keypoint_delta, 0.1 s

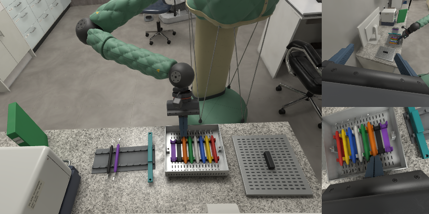R 33 612 412, -1 83 -56, -100 0 1, 0. L 640 200 342, -86 37 -36, -25 31 92, 110. Base. Camera 643, -6 75 66, 100 8 0

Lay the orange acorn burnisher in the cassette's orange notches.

R500500500496500500505500500 L500500500 B500500500
